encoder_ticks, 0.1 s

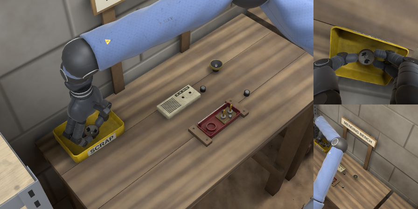R joints 119 -17 -111 70 -71 35 73, 724 361 876, 0 0 -100, -26 96 0, 38, tips 0 -31 158, 15 29 160, -15 30 161. Torso joints 460. Base. Camera 43 625 1820, 52 -39 -76, -63 -78 -3
3400,1854,787,2844,1237,2451,2875,38,0,-31,158,15,29,160,-15,30,161,460,0,0,2048

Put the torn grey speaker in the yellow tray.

3401,1854,788,2843,1235,2452,2874,45,0,-35,158,15,33,160,-15,34,161,460,0,0,2048
